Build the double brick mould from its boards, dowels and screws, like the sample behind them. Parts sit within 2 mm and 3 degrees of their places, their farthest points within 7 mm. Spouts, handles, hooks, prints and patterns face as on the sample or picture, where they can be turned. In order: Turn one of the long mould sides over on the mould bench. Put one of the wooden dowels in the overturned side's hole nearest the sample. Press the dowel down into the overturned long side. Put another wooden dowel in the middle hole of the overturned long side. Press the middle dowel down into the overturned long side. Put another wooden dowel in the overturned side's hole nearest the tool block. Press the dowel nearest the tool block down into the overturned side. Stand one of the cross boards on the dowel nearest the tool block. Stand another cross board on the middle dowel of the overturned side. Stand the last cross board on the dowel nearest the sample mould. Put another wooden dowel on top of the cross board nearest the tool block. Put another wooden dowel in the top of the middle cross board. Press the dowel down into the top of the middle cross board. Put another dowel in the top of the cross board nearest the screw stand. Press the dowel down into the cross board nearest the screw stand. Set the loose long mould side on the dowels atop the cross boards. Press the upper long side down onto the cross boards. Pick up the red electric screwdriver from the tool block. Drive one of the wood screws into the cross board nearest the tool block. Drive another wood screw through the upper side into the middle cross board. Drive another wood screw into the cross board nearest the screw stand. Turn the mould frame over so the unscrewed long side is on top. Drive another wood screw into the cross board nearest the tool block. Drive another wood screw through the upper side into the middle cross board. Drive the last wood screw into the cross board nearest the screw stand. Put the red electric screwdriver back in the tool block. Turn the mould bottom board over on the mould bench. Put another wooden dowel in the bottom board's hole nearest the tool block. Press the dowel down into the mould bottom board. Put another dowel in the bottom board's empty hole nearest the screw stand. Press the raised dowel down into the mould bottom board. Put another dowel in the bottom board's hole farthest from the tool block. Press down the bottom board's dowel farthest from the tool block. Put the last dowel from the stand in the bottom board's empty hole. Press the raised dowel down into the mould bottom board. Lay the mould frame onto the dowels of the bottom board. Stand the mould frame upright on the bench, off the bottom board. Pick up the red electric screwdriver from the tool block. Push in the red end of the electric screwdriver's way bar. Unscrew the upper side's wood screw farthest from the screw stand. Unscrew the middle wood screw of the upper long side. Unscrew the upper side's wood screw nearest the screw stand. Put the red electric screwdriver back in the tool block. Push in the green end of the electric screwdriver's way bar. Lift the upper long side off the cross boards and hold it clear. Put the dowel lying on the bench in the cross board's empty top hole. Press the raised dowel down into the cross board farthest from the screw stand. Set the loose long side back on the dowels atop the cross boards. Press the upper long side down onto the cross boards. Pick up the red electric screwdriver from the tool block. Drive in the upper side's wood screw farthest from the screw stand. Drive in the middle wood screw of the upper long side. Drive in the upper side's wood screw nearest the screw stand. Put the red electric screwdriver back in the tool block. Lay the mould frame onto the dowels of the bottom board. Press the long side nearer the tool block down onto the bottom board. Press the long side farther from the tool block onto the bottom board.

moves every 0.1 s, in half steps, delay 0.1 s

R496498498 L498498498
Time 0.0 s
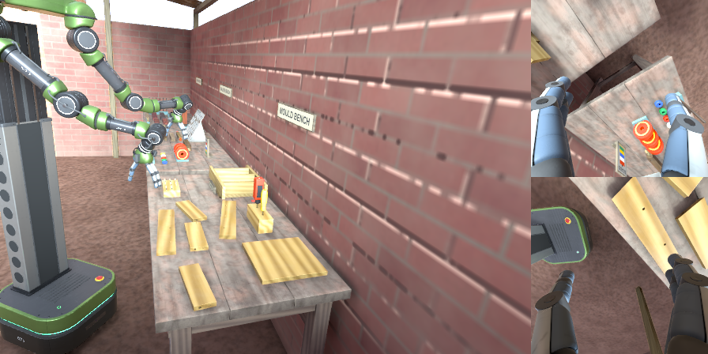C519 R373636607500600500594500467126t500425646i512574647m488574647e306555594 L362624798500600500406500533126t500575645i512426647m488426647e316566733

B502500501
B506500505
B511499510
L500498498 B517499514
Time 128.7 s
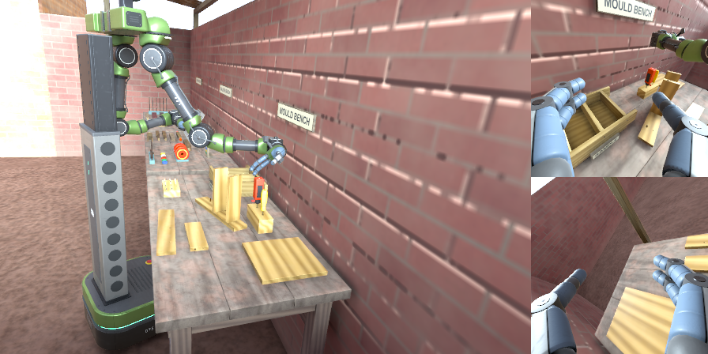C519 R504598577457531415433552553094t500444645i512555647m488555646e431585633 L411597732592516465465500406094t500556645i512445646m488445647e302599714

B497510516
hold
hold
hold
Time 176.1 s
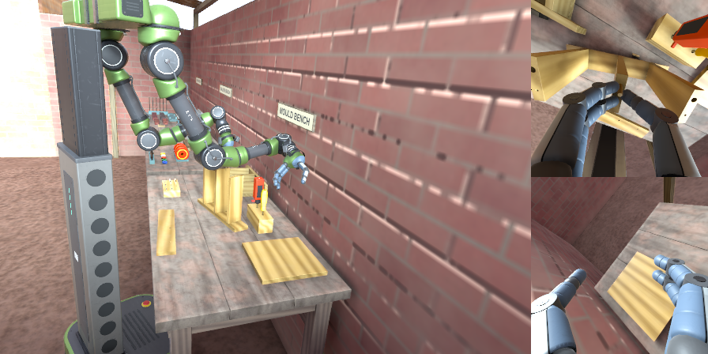C519 R531608557484558420416535541094t500444645i512555647m488555647e450588565 L459620646500600500566500425003t500511646i512491647m488492646e369594634

Lt500501500i500499500m500499500
Lt500502500i500497500m500497500
Lt500503500
Lt500502500
L498494500
L498478500m500499500
L496462502m500499500
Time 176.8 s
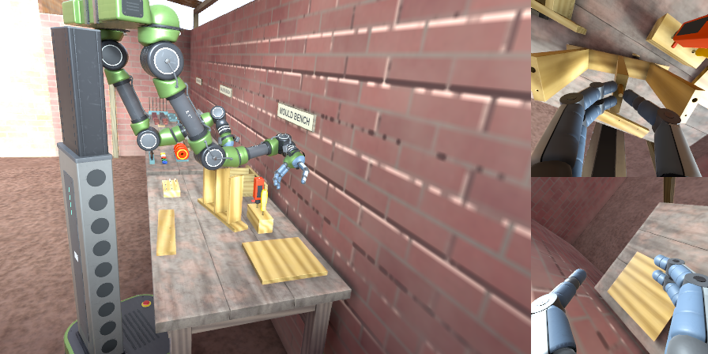C519 R531608557484558420416535541094t500444645i512555647m488555647e450588565 L459620646500600500566500425007t500513646i512488647m488490646e369594634

L493460512
L491470523
L491484521m500499500
hold
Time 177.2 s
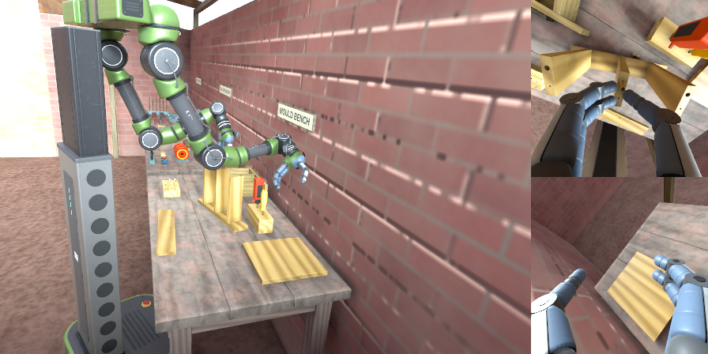C519 R531608557484558420416535541094t500444645i512555647m488555647e450588565 L458614648500600500566500425008t500513646i512488647m488489646e371593636

hold
L496498500
hold
hold
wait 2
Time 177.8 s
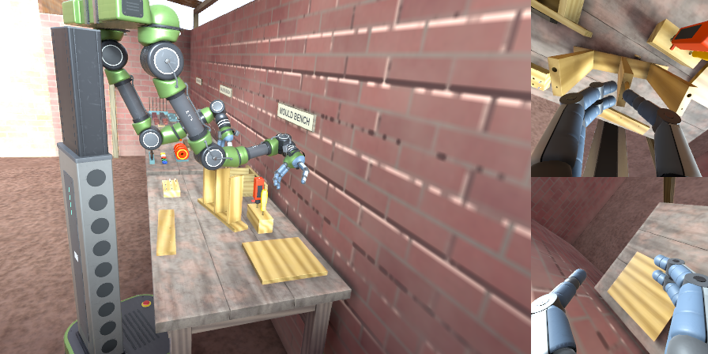C519 R531608557484558420416535541094t500444645i512555647m488555647e450588565 L458613649500600500566500425008t500513646i512488647m488488646e371593636

L496498500
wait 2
L496506498
L496512498
L496518498498500500500
L496518500
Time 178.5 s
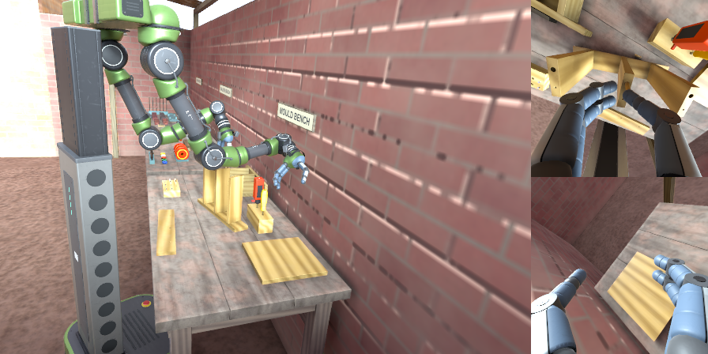C519 R531608557484558420416535541094t500444645i512555647m488555647e450588565 L458615649500600500566500425008t500513646i512488647m488488646e371593636

L496518500
L496522500
L496526500
L496528502
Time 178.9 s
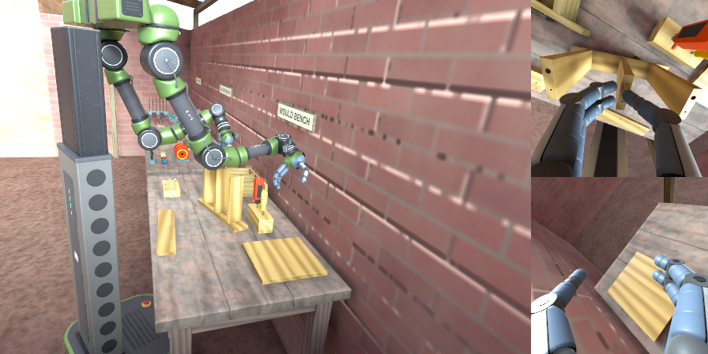C519 R530608557484558420416535541094t500444645i512555647m488555647e450588565 L458617649501600499566499425007t500512644i512488647m488488646e370593636

L494532502
L494534502t500503502
L494538502t500504503
L494540502
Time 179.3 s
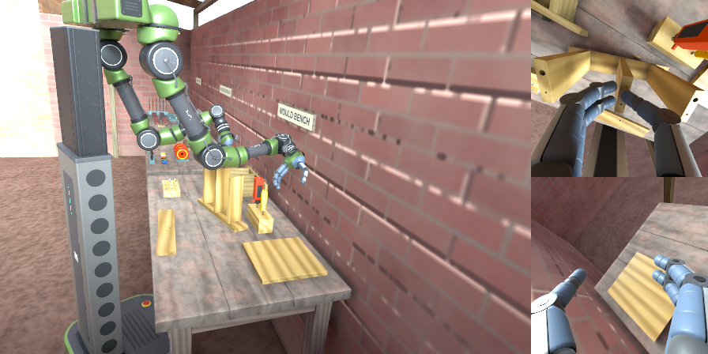C519 R530608557484558420416535541094t500444645i512555647m488555647e450588565 L458619648502600499566498425005t500510643i512488647m488488646e369593636

Lt500506504
Lt500508505
L492518506t500509505
L492504506t500510506
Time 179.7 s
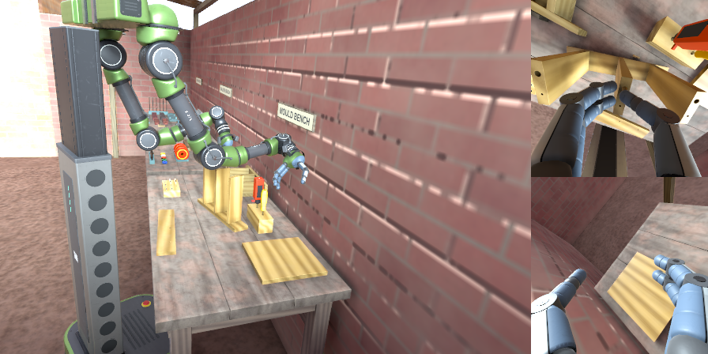C519 R530608557484558420416535541094t500444645i512555647m488555647e450588565 L458620648502600498566497425004t500509643i512488647m488488646e369594635

L492482504t500511506
L494466502
L496466500
Lt500498498
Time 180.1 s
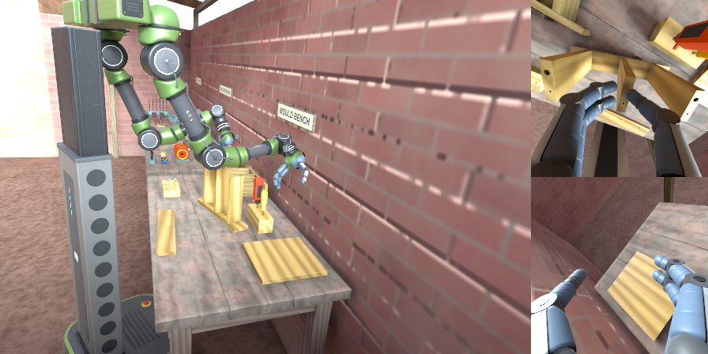C519 R531608558484558420416535541094t500444645i512555647m488555647e450588565 L458617649500600499566499425014t500519649i512488647m488488646e370593636

Lt500495497
L496496498t500494497
hold
L492496504500498500500t500498499
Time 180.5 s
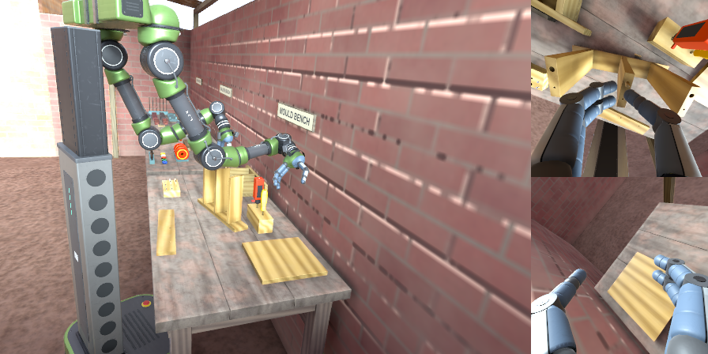C519 R530608557484558420416535541094t500444645i512555647m488555647e450588565 L457615649500600499566499425009t500514646i512488647m488488646e371593636

L467484524500490500500
L437472546500482500500
L410476567500474500500
L394494576500472500500
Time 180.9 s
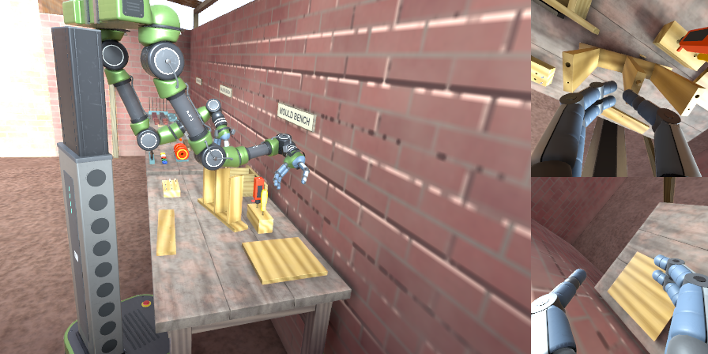C519 R531608557484558420416535541094t500444645i512555647m488555647e450588565 L451612654500600499571499430008t500513646i512488647m488488646e368594636

L391516581500470500500
L391530581502472500500
L394542578502474502500
L396550576502476502500
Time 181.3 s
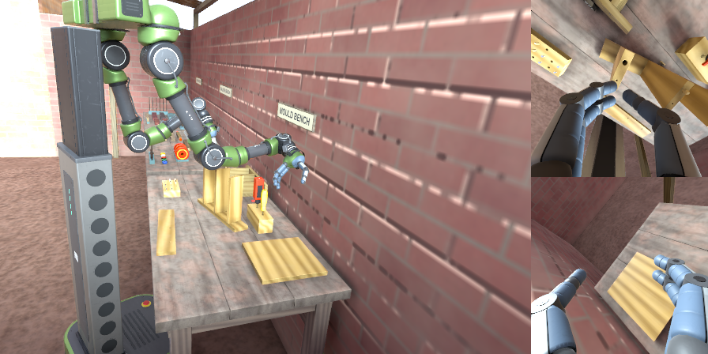C519 R530608557484558420416535541094t500444645i512555647m488555647e450588565 L433615668501600499582499443008t500513646i512488647m488488646e355597635

L400558574500478502500
L402564572500480502500
L404570570500482502500
L406574570502484500500
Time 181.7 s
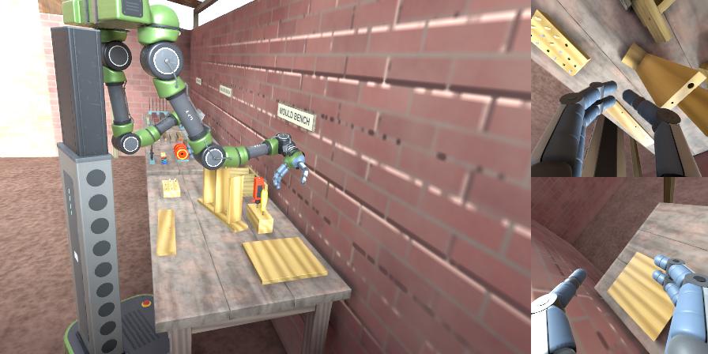C519 R530608557484558420416535541094t500444645i512555647m488555647e450588565 L416625681500600499589499454008t500513646i512488647m488488646e345599631

L408578567502486500500
L408580567502488500500
L410580565502490502500
L412582565502490502500
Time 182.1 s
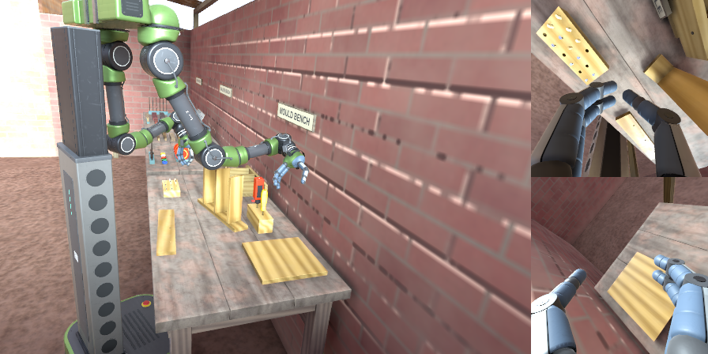C519 R530608557484558420416535541094t500444645i512555647m488555647e450588565 L398640695501600499593499463008t500513646i512488647m488488646e340599627

L412584563502492502500
L412584565502494500500
L414582563502494500500
L419580559
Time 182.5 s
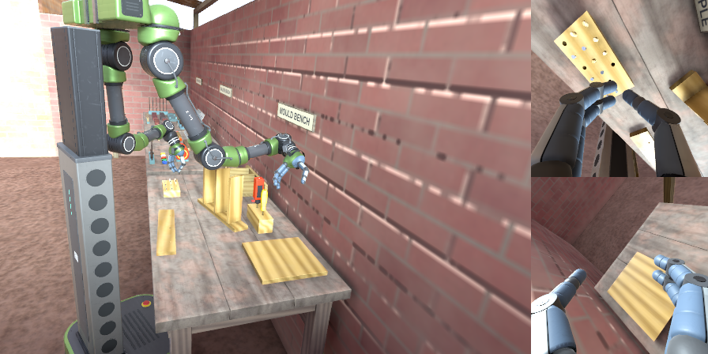C519 R530608557484558420416535541094t500444645i512555647m488555647e450588565 L384654705501600499594499466008t500513646i512488647m488488646e340599629

L438580544
L459576526
L481554513
hold
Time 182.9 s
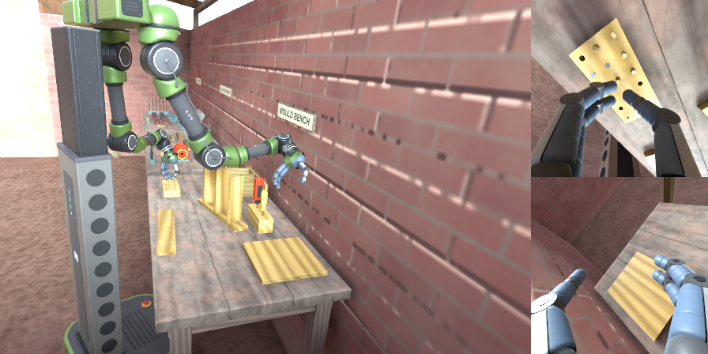C519 R530608557484558420416535541094t500444645i512555647m488555647e450588565 L374668712501600499595499468008t500513646i512488647m488488646e340599634

hold
hold
hold
hold
hold
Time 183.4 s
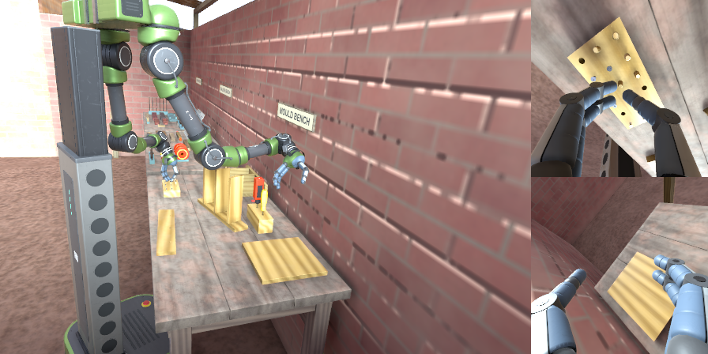C519 R530608557484558420416535541094t500444645i512555647m488555647e450588565 L374669713500600500595500468008t500513646i512488647m488488646e340599635

L502498498
hold
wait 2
L498504498
L498510500
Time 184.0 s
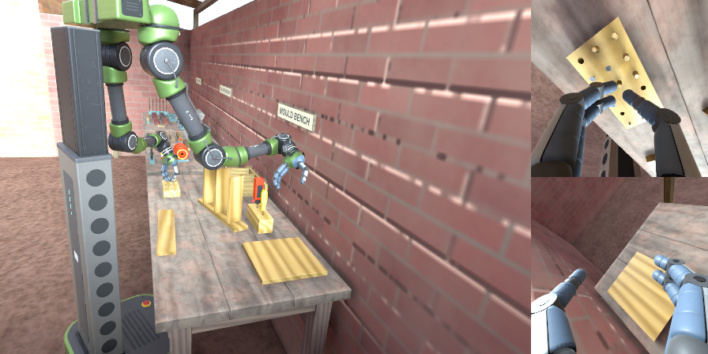C519 R530608557484558420416535541094t500444645i512555647m488555647e450588565 L374669713500600500595500468008t500513646i512488647m488488646e340599635

L498514500498500502500
L498516500
L500516498500500500500
L500516498
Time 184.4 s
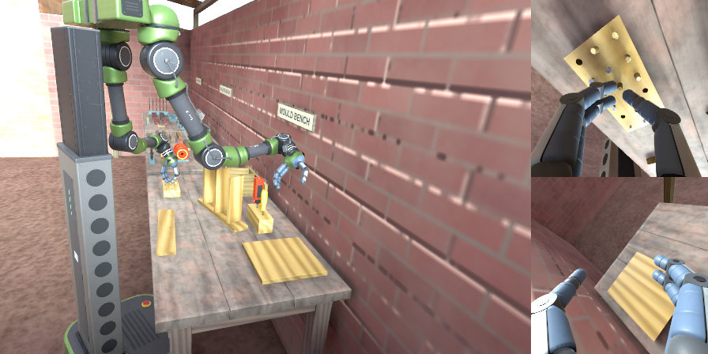C519 R530608557484558420416535541094t500444645i512555647m488555647e450588565 L374672713499600499595500468008t500513646i512488647m488488646e340599636

L500512498
L498508498
L498504498
hold
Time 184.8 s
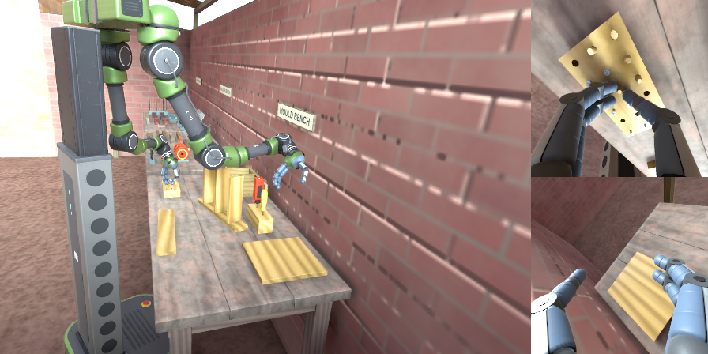C519 R530608557484558420416535541094t500444645i512555647m488555647e450588565 L374674713500600499595500468008t500513646i512488647m488488646e340599636

hold
Lt500495500i500505500m500504500
hold
Lt500495500i500506500m500504500
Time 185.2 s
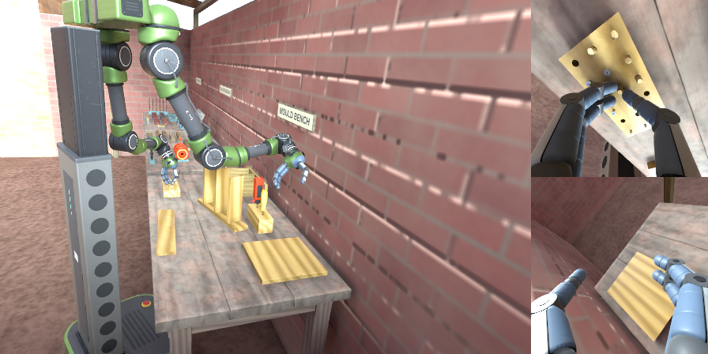C519 R530608557484558420416535541094t500444645i512555647m488555647e450588565 L374674713500600500595500468005t500511646i512490647m488489646e340599636

Lt500500499i500501500m500505500
Lt500501499
Lt500498499i500503499m500499500
Lm500498500
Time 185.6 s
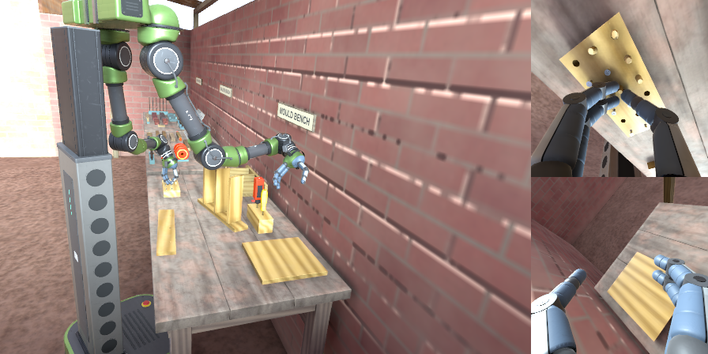C519 R530608557484558420416535541094t500444645i512555647m488555647e450588565 L374674713500600500595500468001t500511645i512491647m488494646e340599636

hold
hold
L500486498
L502470498
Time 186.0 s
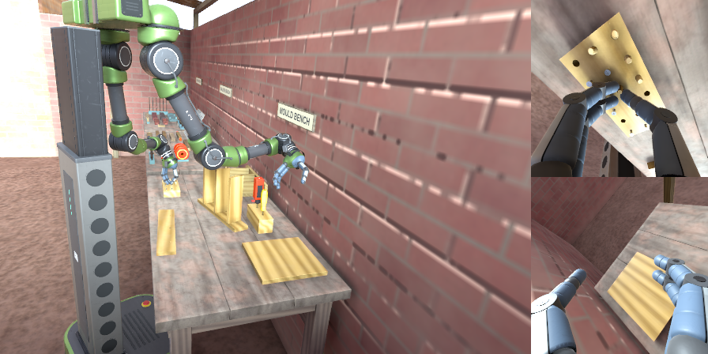C519 R530608557484558420416535541094t500444645i512555647m488555647e450588565 L374674713500600500595500468001t500510645i512491647m488492647e340599636

L510448493
L523432485500502502500
L546424469500504504500
L566420456500504504500
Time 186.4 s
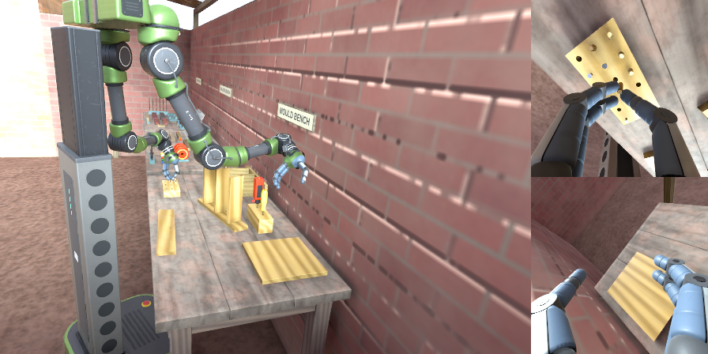C519 R530608557484558420416535541094t500444645i512555647m488555647e450588565 L377665711499600500595501467001t500510646i512491647m488492647e340599634

L579418449500506504500
L585416447502506504500
L587416445502506504500
L585416445
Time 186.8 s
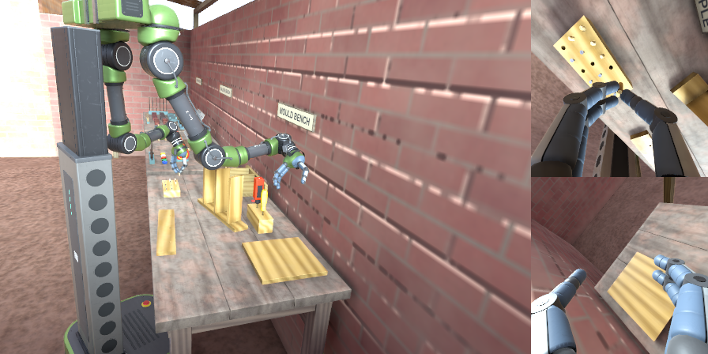C519 R530608557484558420416535541094t500444645i512555647m488555647e450588565 L391651703496600501593504464001t500510646i512491647m488492647e340599630

L585416445500504500500
L585416445500506500500
L585416445
L587418445500506498500
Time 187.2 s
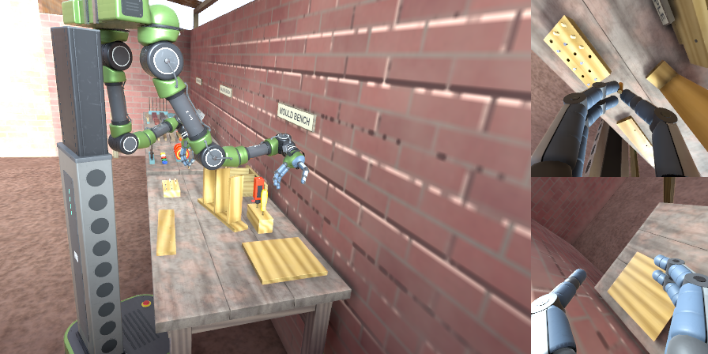C519 R530608557484558420416535541094t500444645i512555647m488555647e450588565 L408635692495600502592506461001t500510646i512491647m488492647e343599631

L587420445
L589422443498504496500
L591424443498504496500
L593430440498504494500
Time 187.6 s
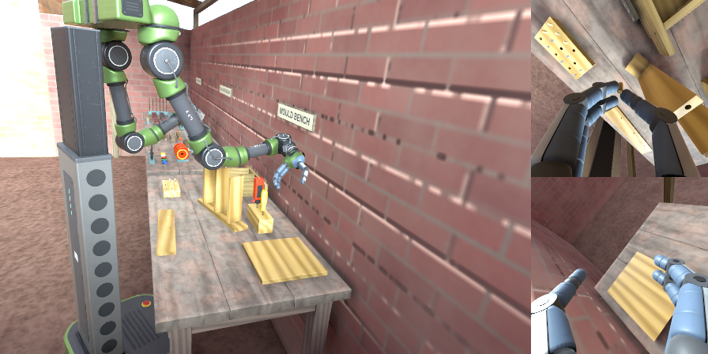C519 R530608557484558420416535541094t500444645i512555647m488555647e450588565 L422622684496600502591504459001t500510646i512491647m488492647e348598634

L591440441496504494500
L583452445496504494500
L562486458
L539516474498502496500
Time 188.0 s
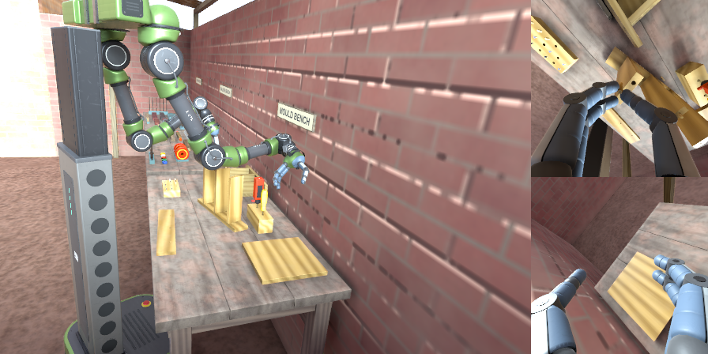C519 R531608557484558420416535541094t500444645i512555647m488555647e450588565 L439613673499600500590501457001t500510646i512491647m488492647e359596638

L517526487
hold
hold
hold
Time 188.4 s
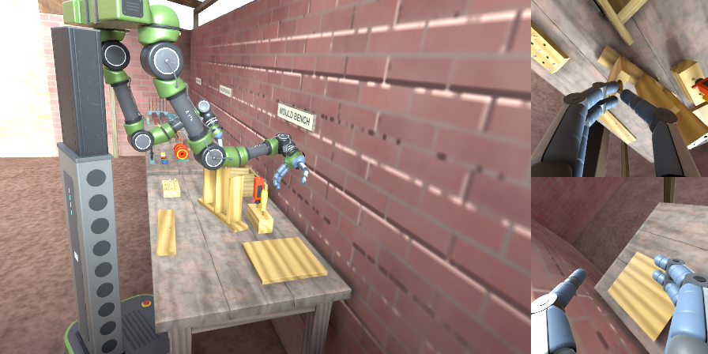C519 R530608557484558420416535541094t500444645i512555647m488555647e450588565 L441616672500600500590500456001t500510646i512491647m488492647e359596638

hold
hold
hold
L496500500
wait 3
L496500498
L494504496
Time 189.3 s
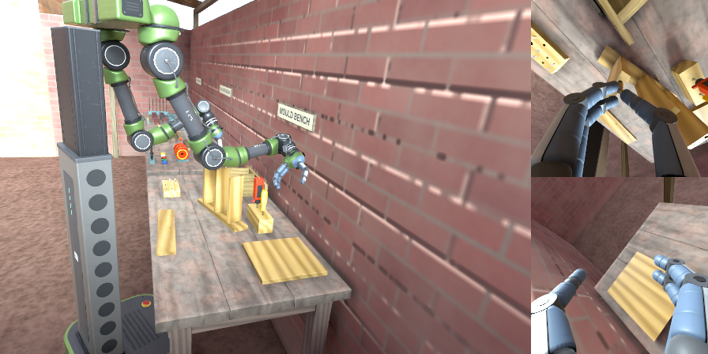C519 R531608557484558420416535541094t500444645i512555647m488555647e450588565 L441616672500600500590500456001t500510646i512491647m488492647e359596637

L494506496
L496508498
L498508500
L498510500
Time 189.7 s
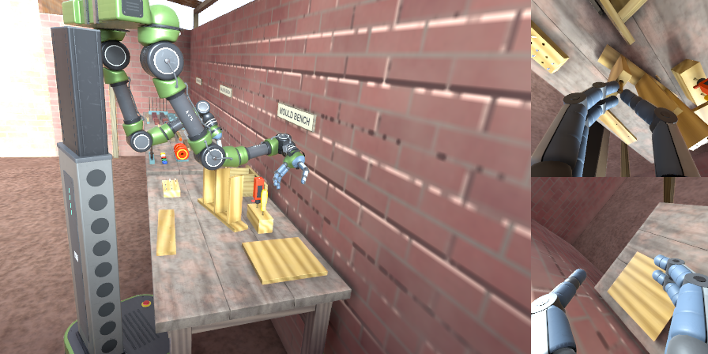C519 R530608557484558420416535541094t500444645i512555647m488555647e450588565 L440617671500600500590500456001t500510646i512491647m488492647e358597637

L498510500
L498510500
hold
L496504498
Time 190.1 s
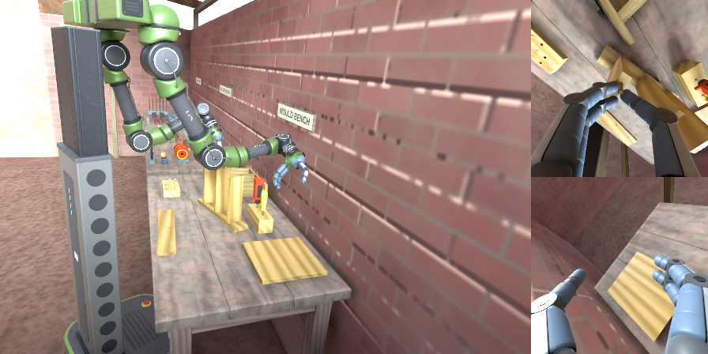C519 R531608557484558420416535541094t500444645i512555647m488555647e450588565 L441619671500600500590500456001t500510646i512491647m488492647e357597637

hold
hold
hold
L498500500i500502499
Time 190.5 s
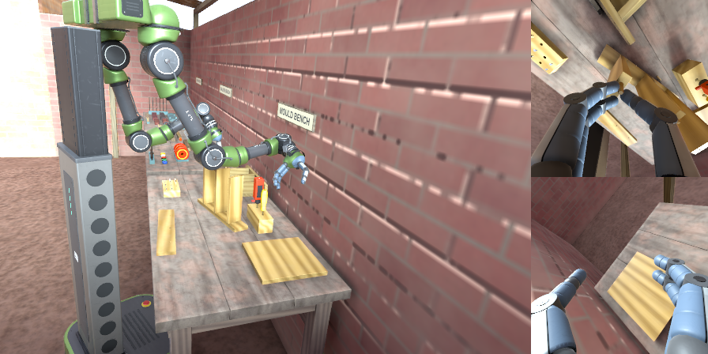C519 R531608557484558420416535541094t500444645i512555647m488555647e450588565 L441619671500600500590500456001t500510646i512491647m488492647e357597636

L498498500t500499500i500501500
L498482500t500501500i500499500m500499500
L496464502t500502500i500498500m500497500
L491460513t500503500i500497500
L485470519i500496500m500497500
L485484517t500502500i500497500
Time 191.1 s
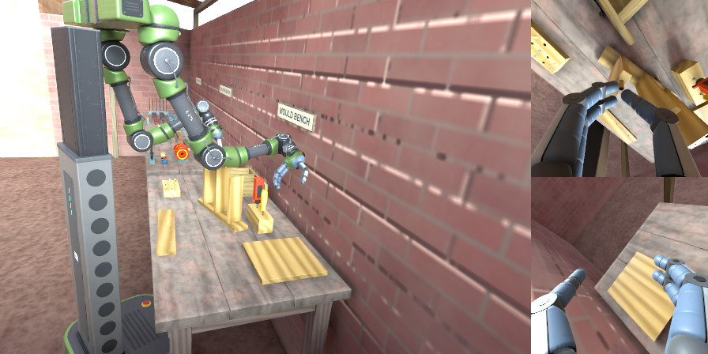C519 R531608557484558420416535541094t500444645i512555647m488555647e450588565 L440615672500600500590500456005t500511646i512490647m488490646e358596638

Li500499499
hold
hold
hold
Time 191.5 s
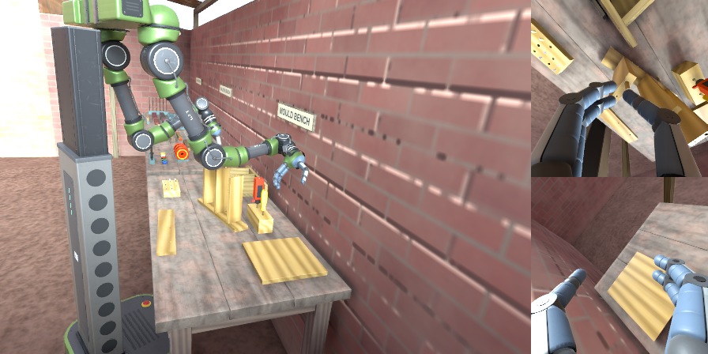C519 R531608557484558420416535541094t500444645i512555647m488555647e450588565 L439613674500600500590500456008t500513646i512488646m488488647e359596639

L498506498
L498512498
L498518498
L498520498
L498520498
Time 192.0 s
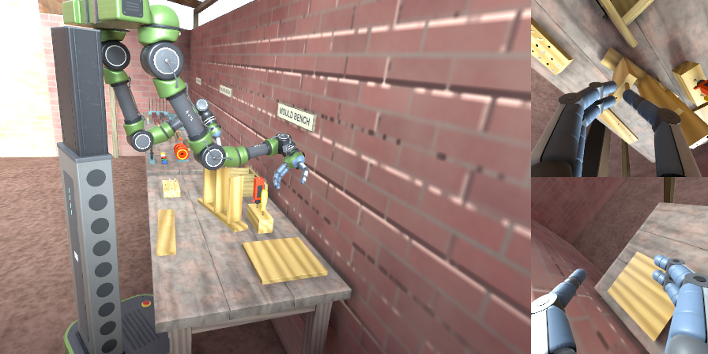C519 R530608557484558420416535541094t500444645i512555647m488555647e450588565 L439615674500600500590500456008t500513646i512488646m488488647e358596638

L498524500
L496526500
L496530500
L494532500t500503502
